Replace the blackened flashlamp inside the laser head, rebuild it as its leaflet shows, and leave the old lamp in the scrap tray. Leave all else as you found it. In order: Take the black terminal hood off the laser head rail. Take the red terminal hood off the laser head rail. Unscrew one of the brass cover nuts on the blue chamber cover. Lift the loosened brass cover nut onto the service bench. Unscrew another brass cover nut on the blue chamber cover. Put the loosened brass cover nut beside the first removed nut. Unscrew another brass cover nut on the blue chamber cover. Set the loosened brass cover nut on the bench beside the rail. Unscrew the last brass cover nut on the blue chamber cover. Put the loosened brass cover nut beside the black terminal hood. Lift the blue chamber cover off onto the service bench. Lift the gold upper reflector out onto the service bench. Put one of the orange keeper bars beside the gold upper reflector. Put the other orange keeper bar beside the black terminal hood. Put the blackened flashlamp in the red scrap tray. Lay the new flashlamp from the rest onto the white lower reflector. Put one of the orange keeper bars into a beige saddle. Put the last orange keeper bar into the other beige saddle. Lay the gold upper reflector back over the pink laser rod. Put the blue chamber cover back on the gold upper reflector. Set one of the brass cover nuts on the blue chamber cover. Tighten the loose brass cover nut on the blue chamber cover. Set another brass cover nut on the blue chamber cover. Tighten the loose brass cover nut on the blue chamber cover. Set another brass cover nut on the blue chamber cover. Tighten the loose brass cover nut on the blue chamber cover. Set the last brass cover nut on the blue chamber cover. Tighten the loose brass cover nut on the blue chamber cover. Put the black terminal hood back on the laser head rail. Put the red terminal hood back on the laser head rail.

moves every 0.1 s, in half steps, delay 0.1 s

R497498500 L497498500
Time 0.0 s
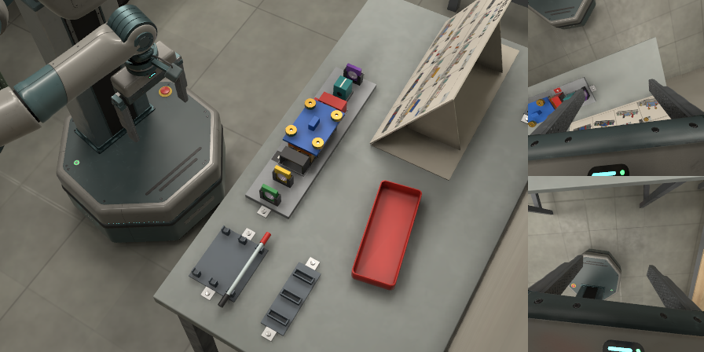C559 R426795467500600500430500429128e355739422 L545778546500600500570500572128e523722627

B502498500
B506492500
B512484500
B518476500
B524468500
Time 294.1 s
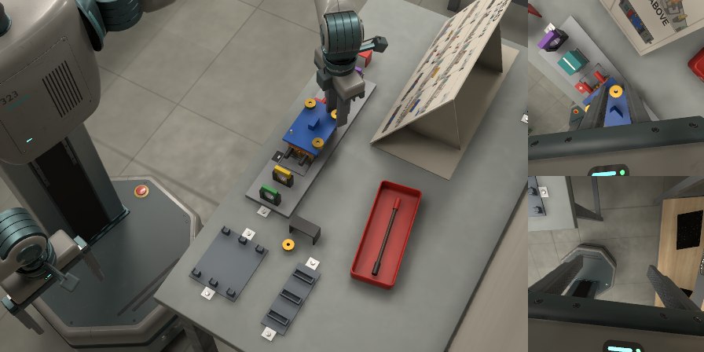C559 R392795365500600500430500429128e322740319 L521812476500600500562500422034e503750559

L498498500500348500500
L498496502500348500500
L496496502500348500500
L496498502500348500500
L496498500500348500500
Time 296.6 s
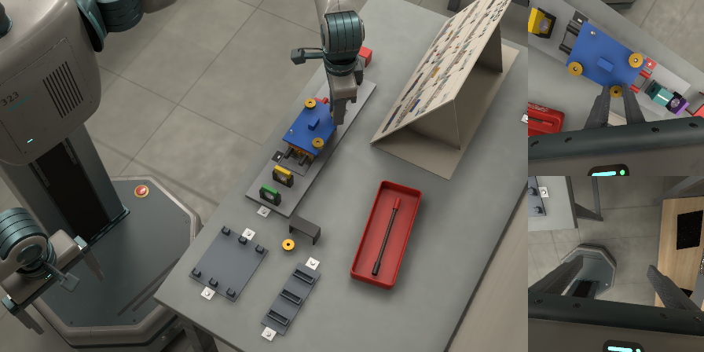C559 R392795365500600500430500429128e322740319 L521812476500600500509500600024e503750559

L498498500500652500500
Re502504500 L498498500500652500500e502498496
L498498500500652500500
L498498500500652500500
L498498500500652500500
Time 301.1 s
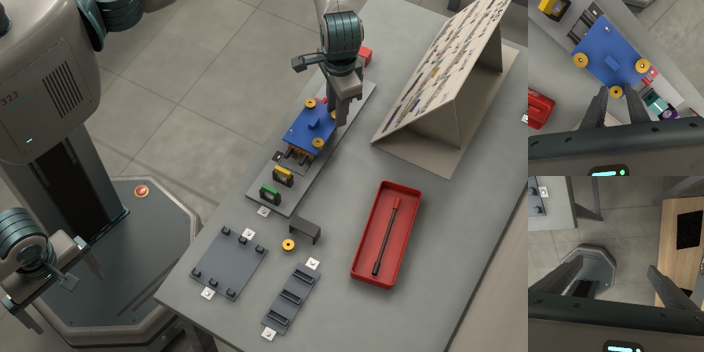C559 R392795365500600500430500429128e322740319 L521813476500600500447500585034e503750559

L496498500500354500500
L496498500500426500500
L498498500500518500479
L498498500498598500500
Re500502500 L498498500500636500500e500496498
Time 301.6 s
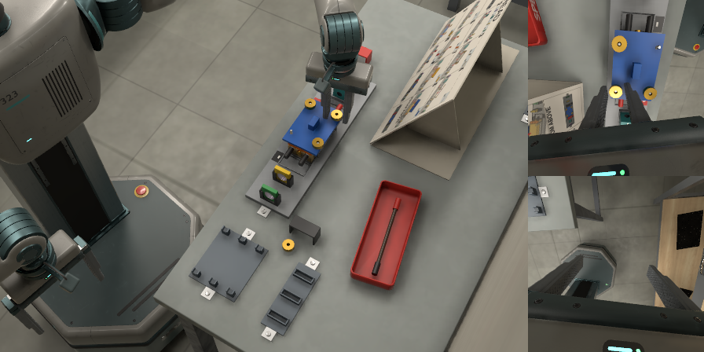C559 R392795365500600500430500429128e322740319 L521813476500600500410500544024e503750559

L498498500500648500500
L498498500500652500500
L498498500500652500500
L498498500500652500500
L498498500500652500500
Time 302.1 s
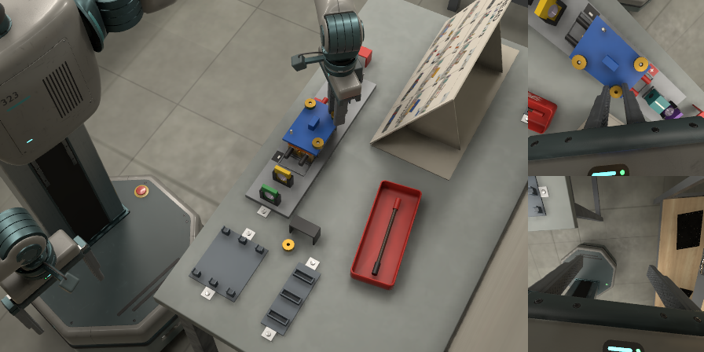C559 R392795365500600500430500429128e322740319 L521813476500600500492500600024e503750559

L498498500500652500500e504498498
L498498500500652500500
L498498500500652500500
L498498500500652500500
L498498500500652500500
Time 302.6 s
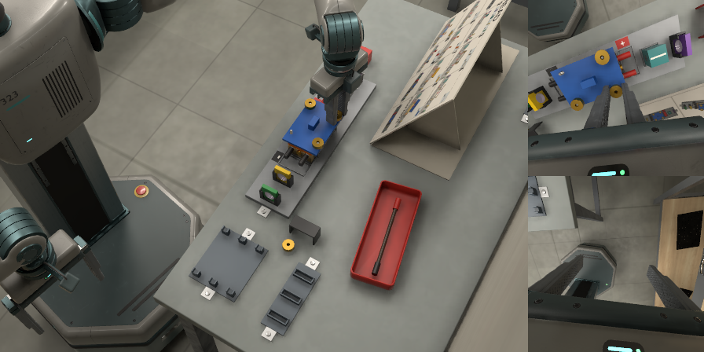C559 R392795365500600500430500429128e322739319 L521813476500600500583500555024e503750559

Re502504500 L498498500500652500500e502496498
L498498500500652500500
L496498500500652500500
L496498500500652500500
L496498500500652500500
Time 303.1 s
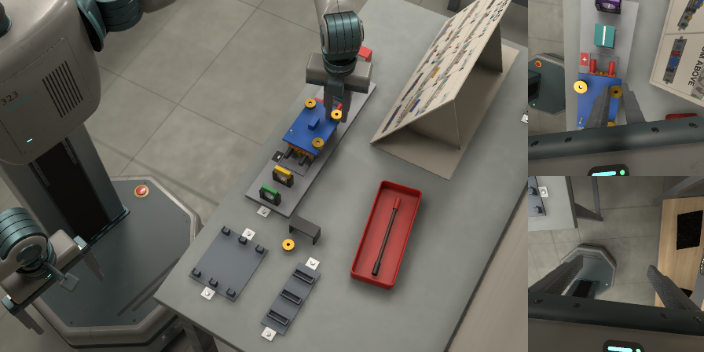C559 R392795365500600500430500429128e322740319 L522813476500600500588500453024e503750559

L496498500500652500500
L496498500500652500500e504498496
L496498500500652500500
L496498500500652500500
L496498500500652500500
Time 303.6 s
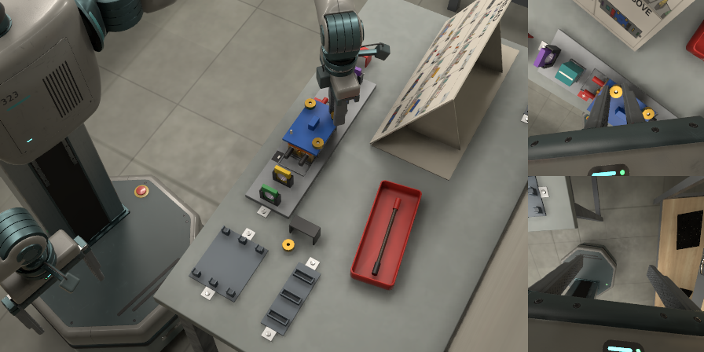C559 R392795365500600500430500429128e322740319 L522813476500600500502500400024e503750559

L496498500500652500500
L496498500500652500500e504498496
L496498500500652500500
hold
L496498500500512500500
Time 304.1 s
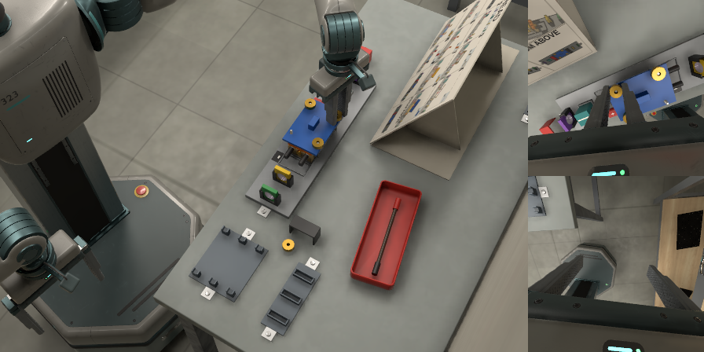C559 R392795365500600500430500429128e322739319 L522813476500600500414500450024e503750559

L496498500500424500510
L496498500500372500500
L498498500500352500500e504498496
L498498500500348500500
L498498500500348500500
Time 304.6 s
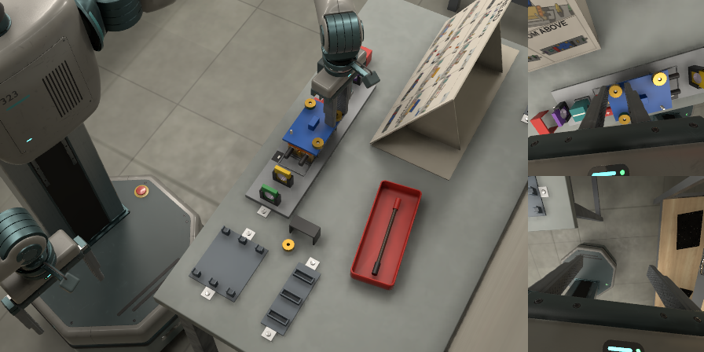C559 R392795365500600500430500429128e322740319 L521813476500600500453500412034e503750559

L498496500500348500500
L498496502500348500500
Re500502500 L498498502500348500500e502496496
L498498502500348500500
L498498500500348500500
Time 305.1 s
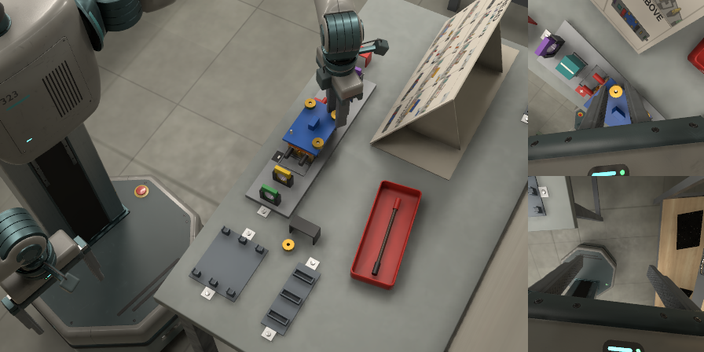C559 R392795365500600500430500429128e322740319 L521813476500600500555500417034e503750559

L498496500500348500500
L498498500500348500500
L498498500500348500500e506498494
L496498500500348502500
L496498500500348502500
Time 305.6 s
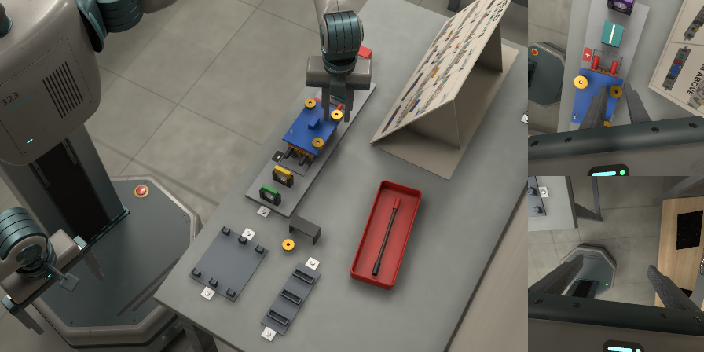C559 R392795365500600500430500429128e322739319 L521813476500600500600500508034e503750559

L496498500500348500500
L498498500500348500500e504498496
L498498500500348500500
L498498500500348500500
L498498500500348500500
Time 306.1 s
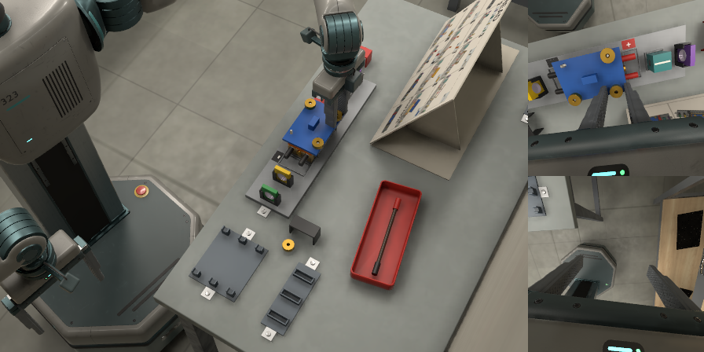C559 R392795365500600500430500429128e322739319 L521813476500600500541500591034e503750559

L498498500500348500500
Re500502500 L498496500500348500500e502496498
L498498500500348500500
L498496500500348500500
L498496500500348500500
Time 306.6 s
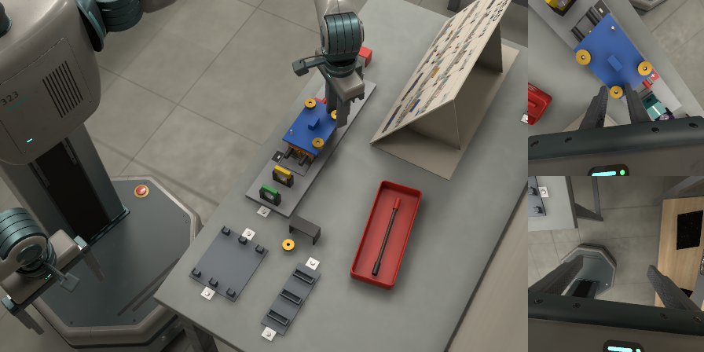C559 R392795365500600500430500429128e322739319 L521813476500600500440500580034e503750559

L496498500500362500500
L496498500498406500500
hold
L498498502500484498500
hold
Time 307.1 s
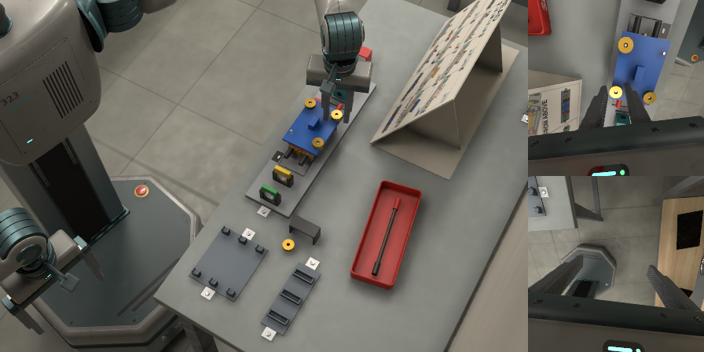C559 R392795365500600500430500429128e322739319 L521813476500600500402500519034e503750559

hold
L498498500500500500500
L498498500500502500479
L498498500500534500500
L496498500500580500500e504496496
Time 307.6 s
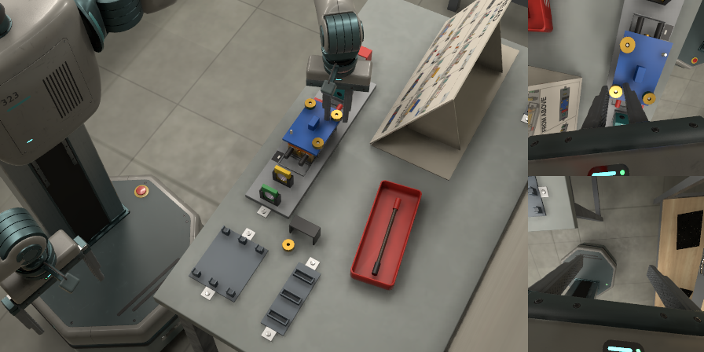C559 R392795365500600500430500429128e322739319 L521813476500600500402500518024e503750559

Re504506500 L496498500500622500500
L496498500500642500500
L496498500500650500500
L496498500500652500500e504498498
L496498500500652500500
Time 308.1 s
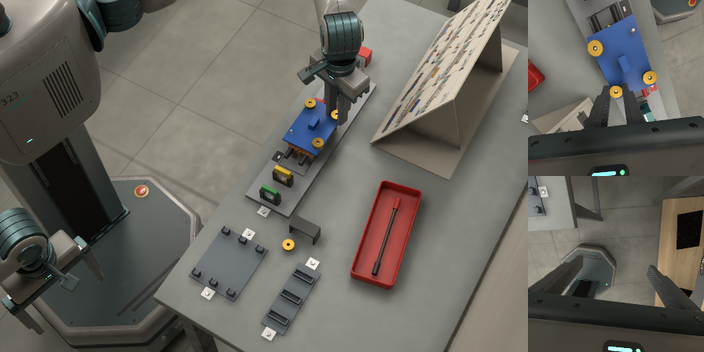C559 R392795365500600500430500429128e322740319 L521813476500600500450500586024e503750559

L496498500500652500500
L496498500500652500500
L496496500500652500500
L496496500500652500500e504498496
L496496500500652500500
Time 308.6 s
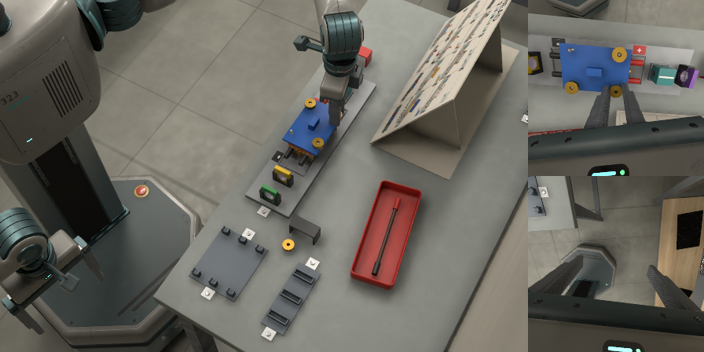C559 R392795365500600500430500429128e322740319 L521813476500600500552500586024e503750559

L496496500500652500500
L496496500500652500500
L496496500500652500500
Re500502500 L496496500500652500500e502498494
L496496500500652500500
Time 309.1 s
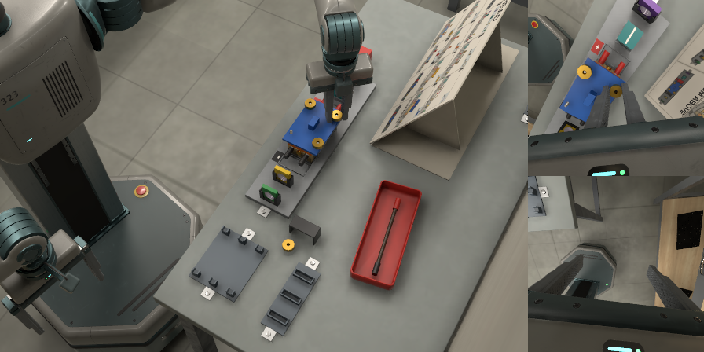C559 R392795365500600500430500429128e322739319 L521813476500600500600500496024e503750559

L496496500500652500500
L496496500500652500500
L496496500500652500500
L496496500500652500500e504498496
L496496500500652500500
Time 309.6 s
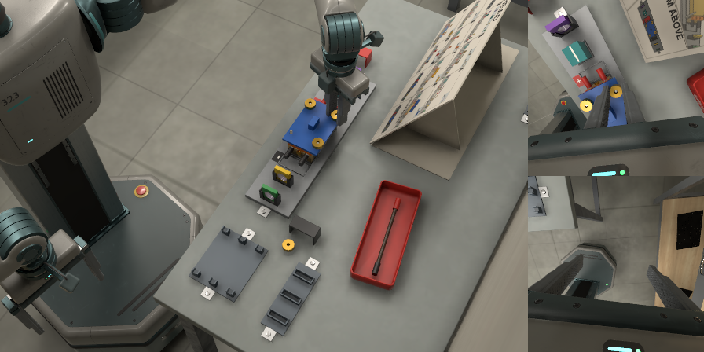C559 R392795365500600500430500429128e322739319 L521813476500600500545500411024e503750559

L496496500500652500500
L496496500500652500500
Re502504500 L496496500500652500500e502498496
L496496500500652500500
L496496500500652500500
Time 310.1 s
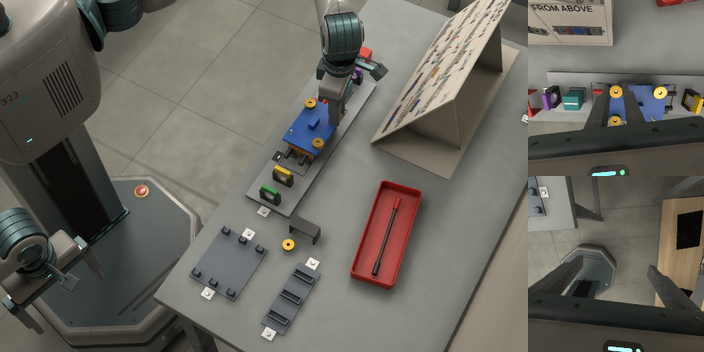C559 R392795365500600500430500429128e322739319 L521813476500600500443500418024e503750559

L496496500500610500500
L496496500500520500500
L496496500500432500510
Re502502500 L496496500500374500500e502496496
L498496500500354500500
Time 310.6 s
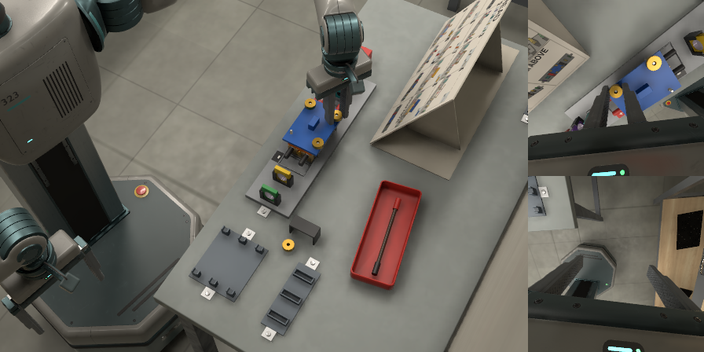C559 R392795365500600500430500429128e322740319 L521813476500600500420500440034e503750559

L500496500500348500500
L500498500500348500500
L498498500500348500500
L496498500500348498500e502498498
L496498500500348498500
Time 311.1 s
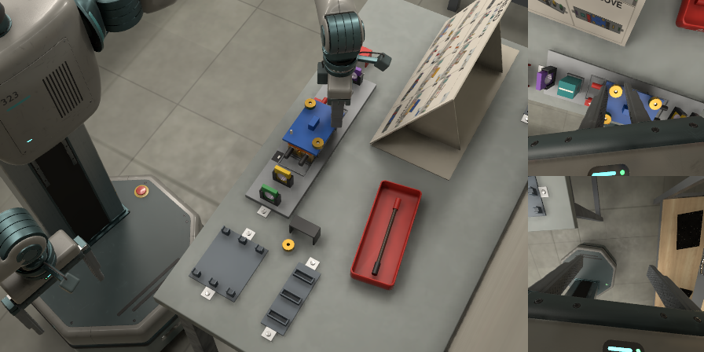C559 R392795365500600500430500429128e322740319 L521813476499600500513500401034e503750559

L498498500500348500500
L498498500500348500500
L498498500500348500500
L498498500500348500500e504498496
L498498500500348500500
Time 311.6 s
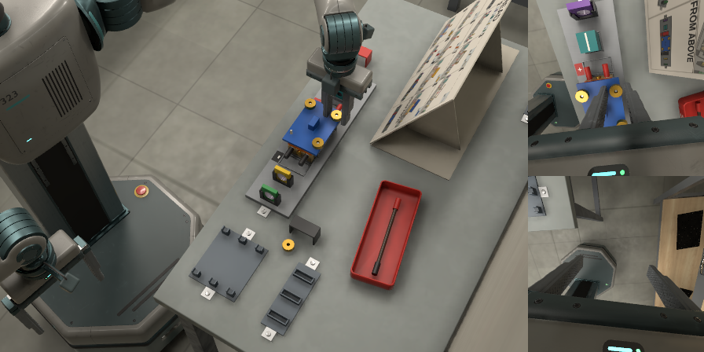C559 R392795365500600500430500429128e322739319 L521813476500600500593500464034e503750559

L498496500500348500500
L498496502500348500500
Re500502500 L496498500500348500500e502496496
L496498500500348500500
L496498500500348500500
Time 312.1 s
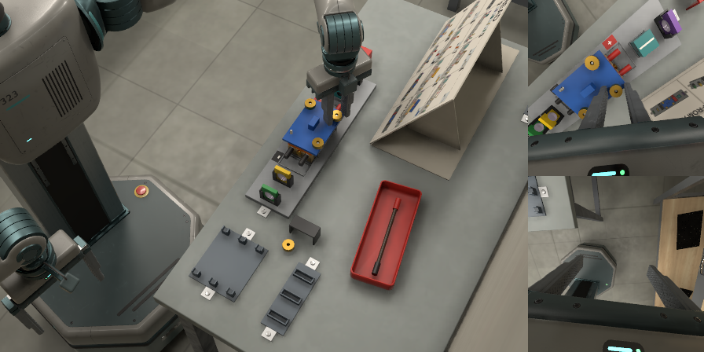C559 R392795365500600500430500429128e322739319 L521813476500600500576500565034e503750559

L498496500500348500500
L498498502500348500500
L498498500500348500500
L498498500498348500500e502498498
L498498500498348500500
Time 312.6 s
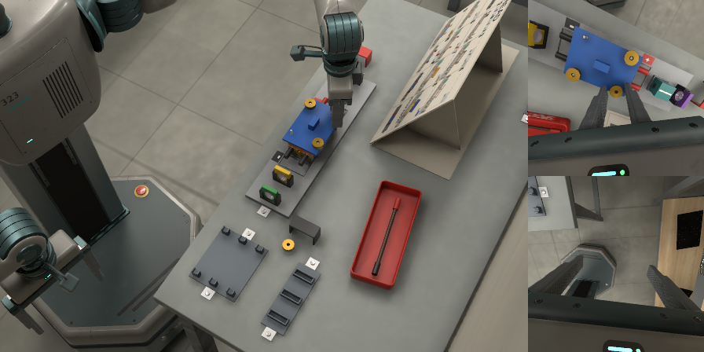C559 R392795365500600500430500429128e322739319 L521813476500600500480500598034e503750559

L498498500500348500500
L498498502500350500500
L498498500500370500500
Re502504500 L498498500500452500500e502496498
L496498500500544500479
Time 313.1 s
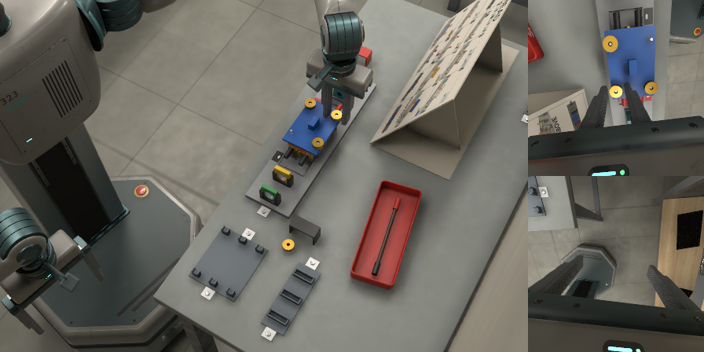C559 R392795365500600500430500429128e322739319 L521813476500600500409500542034e503750559

L498496500500614500500
L496496500500642498500
L498496500500650498500
Re502504500 L498496500500652500500e502498498
L498498500500652500500
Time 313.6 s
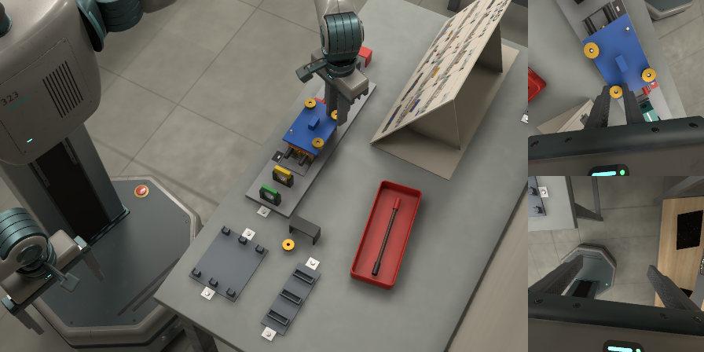C559 R392795365500600500430500429128e322739319 L521813476500600500457500590024e503750559

L498498500500652500500
L498498500500652500500
L498498500500652500500
L498498500500652500500e504498496
L498498500500652500500
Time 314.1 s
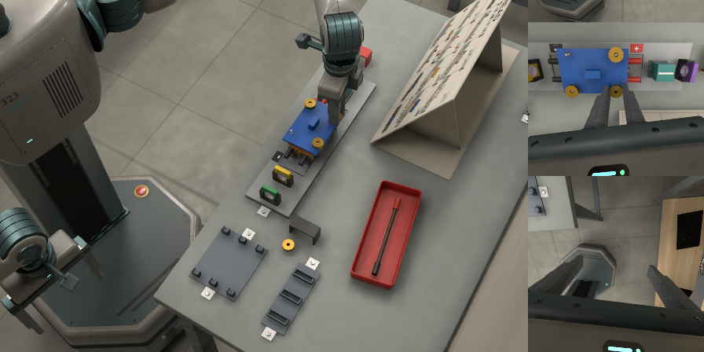C559 R392795365500600500430500429128e322740319 L521813476500600500559500581024e503750559

L498498500500652500500
L498498500500652500500
L498498500500652500500
L496498500500652500500e504498498
L496498500500652500500
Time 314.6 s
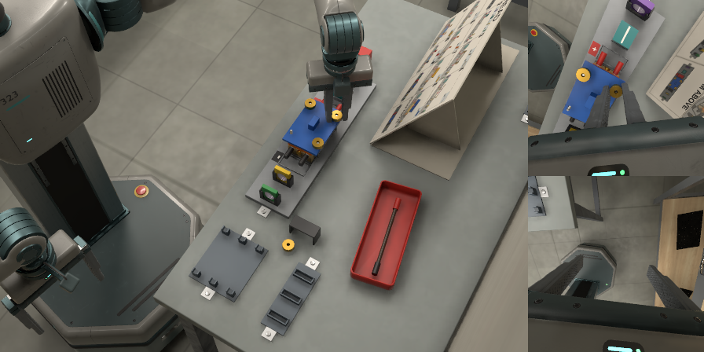C559 R392795365500600500430500429128e322740319 L521813476500600500599500488024e503750559

L496498500500652500500
L496498500500652500500
L496498500500652500500
L496498500500652500500e504498496
L496498500500652500500
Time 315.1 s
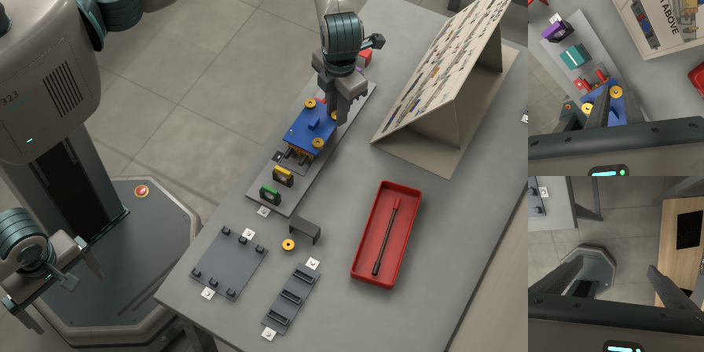C559 R392795365500600500430500429128e322740319 L522813476500600500547500412024e503750559

L496498500500652500500
L496498500500654500500
L496498500500654500500
L498498500500654500500e504498498
L498498500500650500500
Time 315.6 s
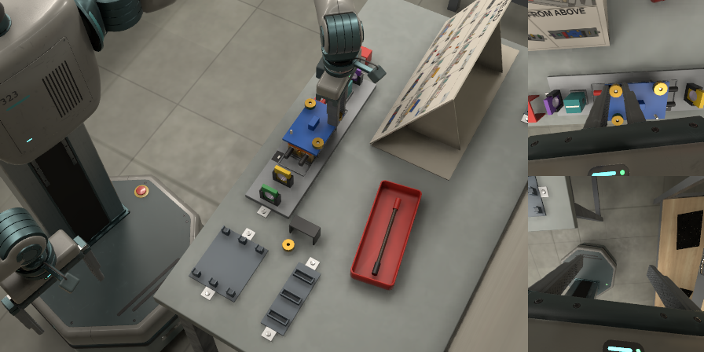C559 R392795365500600500430500429128e322739319 L521813476500600500437500422024e503750559

L498498498500616500500
L498498498500570500500
hold
hold
hold
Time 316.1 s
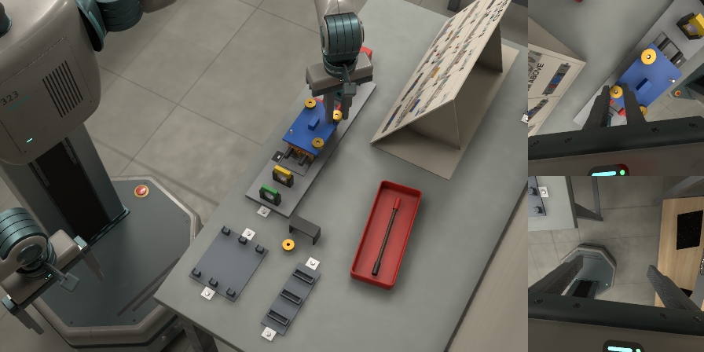C559 R392795365500600500430500429128e322740319 L521813476500600500404500473024e503750559

hold
L496498500500502500511
hold
hold
hold
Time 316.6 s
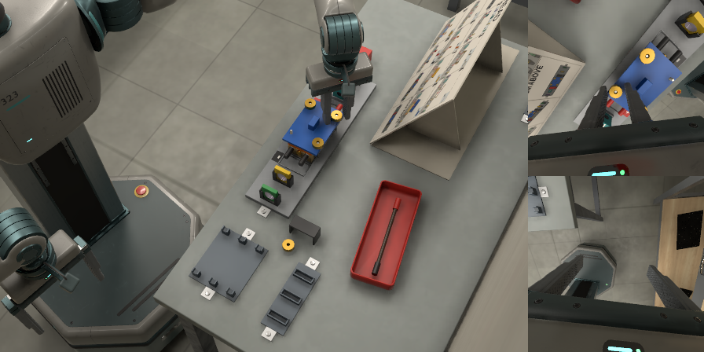C559 R392795365500600500430500429128e322740319 L521813476500600500403500474035e503750559

L498492502
L498478502
L498464498498496500500
L496458492498490500500
L489462477500476500500
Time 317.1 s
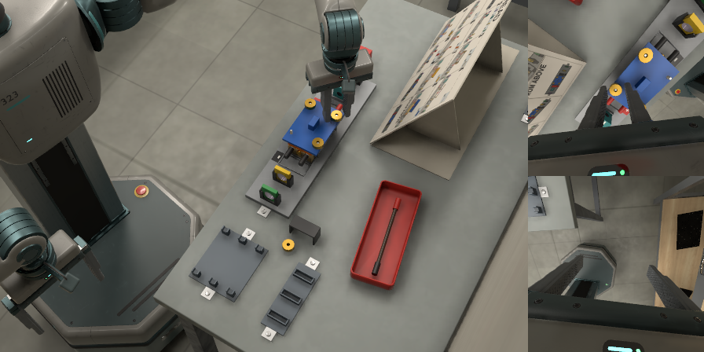C559 R392795365500600500430500429128e322740319 L521809476500600500404500472035e503749559

L477476453500450500500
L467488424502424500500e530492428
L456494398500404500500e536490406
L451496383500392500503
L446496375500388500500
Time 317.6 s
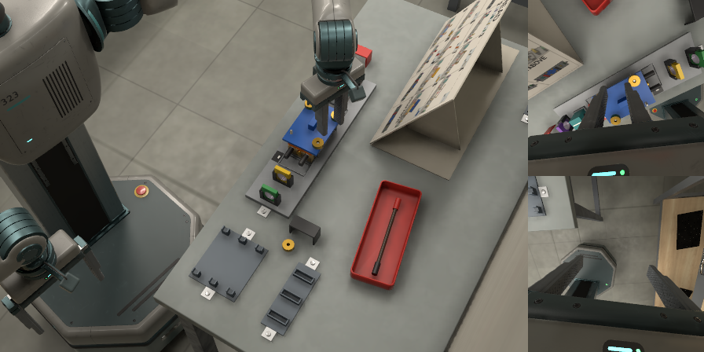C559 R392795365500600500430500429128e322740319 L515806461500600500429500429038e509747545

L444498373500384500500
L442498371500384500500
L444498371500384500500e520494363
L444498371500384500500e512488361
L444504373500386498500
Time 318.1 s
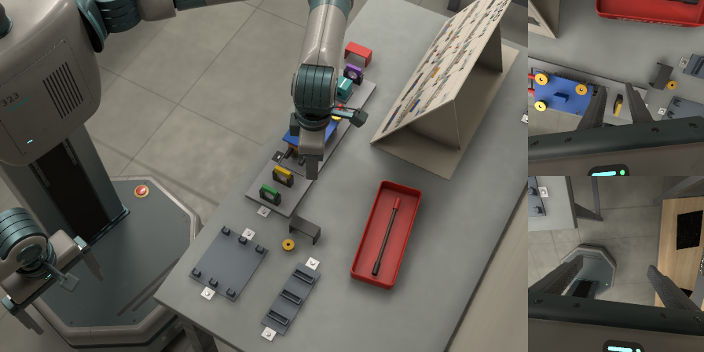C559 R392795365500600500430500429128e322740319 L506806437500600501495501400038e514747524

L446516375498388498500
L449532381498390498500
L453552391498394500500
L458562406498406500500
L470556432498428500500
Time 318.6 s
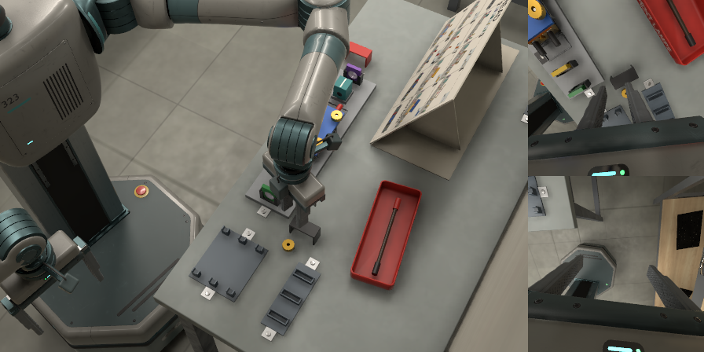C559 R392795365500600500430500429128e322740319 L495814410500600501571501429038e513749493

L479538457498452498500
L489520479498474500500
hold
hold
hold
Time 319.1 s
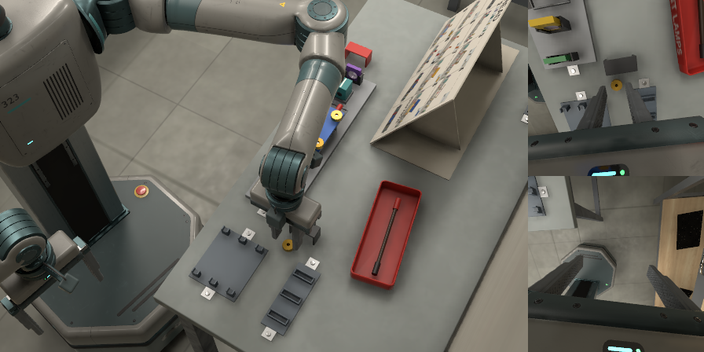C559 R392795365500600500430500429128e322740319 L492819405500600500584500446038e512752488

L500508502
L502520502500500498500
L502534502
L500540502
L498536502500500500500
L498526502
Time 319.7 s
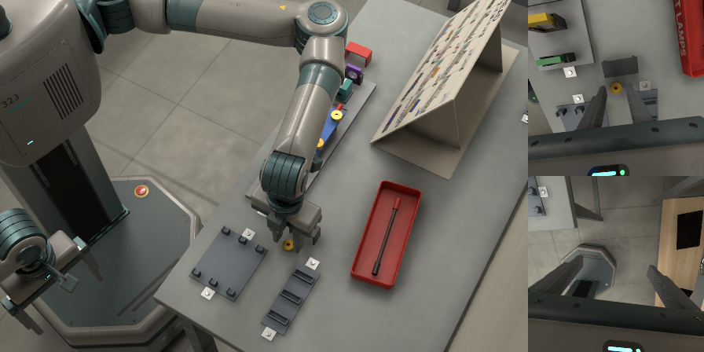C559 R392795365500600500430500429128e322740319 L492824405500600500584500446038e512755487

L500514502
L498506502500500500475
hold
hold
hold
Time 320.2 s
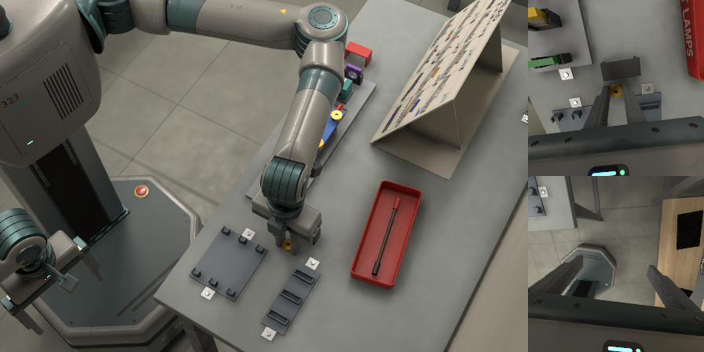C559 R392795365500600500430500429128e322740319 L492827405500600500584500447024e512757487

L500496502
L500482502
L500464504500496500500
L499430512500482500500
L500406528500460500500
Re502500500 L501402556500424500500e509448550
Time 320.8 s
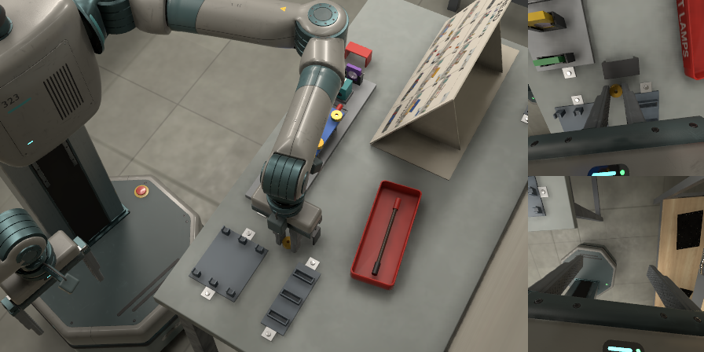C559 R392795365500600500430500429128e322740319 L493821405500600500587500451024e512752489

L503418588500392500500e513456579
L505448616500370502500e512468603
L508474632500360502500
L506490638500356502500
L506498640502354502500
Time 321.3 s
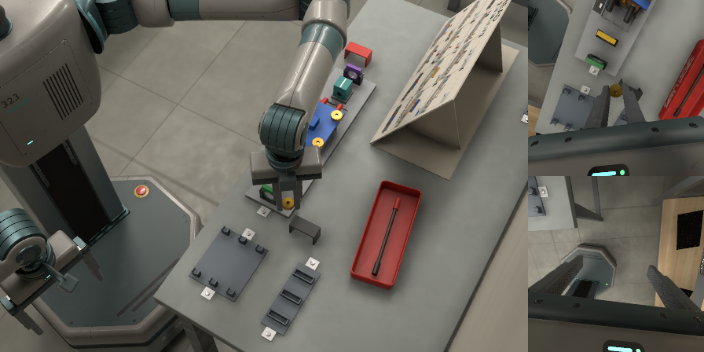C559 R392795365500600500430500429128e322740319 L494808424500600499596500527024e514746510

L506498640502354502500
L507500642502354502500e482498637
L506500640500354502500
L506500634500354502500
L503498614500354502500
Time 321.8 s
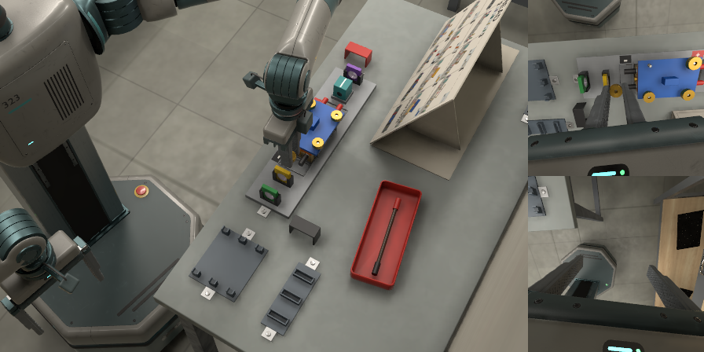C559 R392795365500600500430500429128e322741319 L496808452500600500527500596024e510746539

L501498590502354502500
L499498556502354500500e483500551
L500498528502360500500e491496525
L499498510500384500500e496494508
L498500502500412500500e500498500
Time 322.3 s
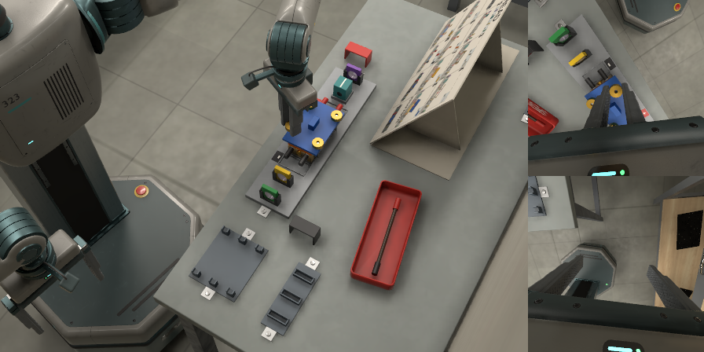C559 R392794365500600500430500429128e322740319 L496808467500600500432500574024e507747551

L498498500500448500500
hold
hold
hold
hold
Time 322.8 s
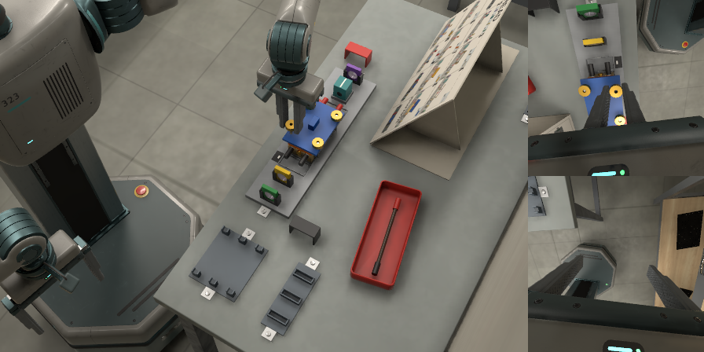C559 R392795365500600500430500429128e322740319 L496808467500600500413500550024e507747551

L498508502
L498520502
L498524502
L498520500
L498512500
hold
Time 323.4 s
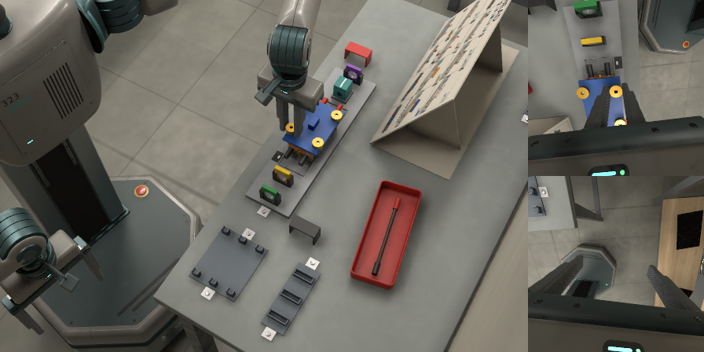C559 R392795365500600500430500429128e322740319 L496812467499600500413499550024e506748551

hold
hold
L498500502500546498500
L498500502500594498500
L498500502500634498500e500498500
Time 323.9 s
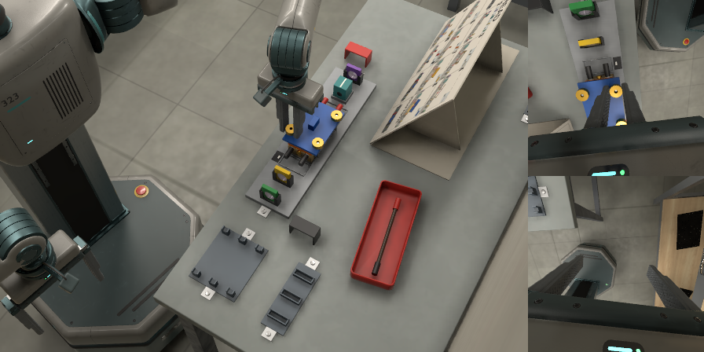C559 R392795365500600500430500429128e322740319 L496812467500600500424500566024e506748551

L498500502500648500500
L498500502500652500500
L498500502500652500500
L498500502500652500500
L498500502500652500500e502502496
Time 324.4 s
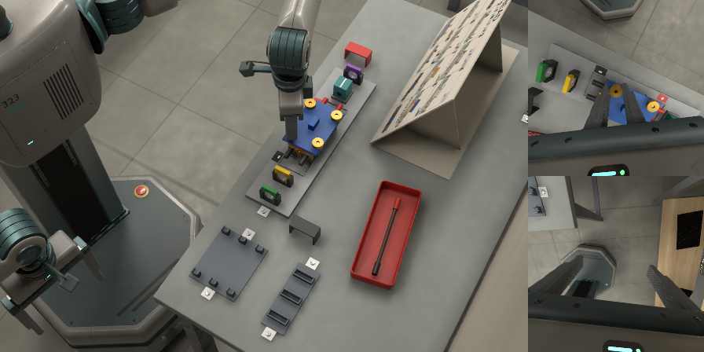C559 R392795365500600500430500429128e322740319 L496812467500600500519500598024e507749551

L498500502500652500500
L498500502500652500500
L498500502500652500500
L498498502500652500500e500500498
L498498502500652500500
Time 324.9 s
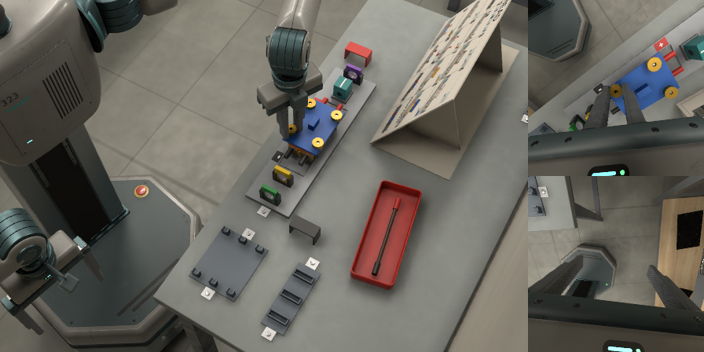C559 R392795365500600500430500429128e322740319 L496812467500600500595500530024e507749551

L498498502500652500500
L498498502500652500500
L498498502500652500500e500500498
L498498502500652500500
L498498502500652500500
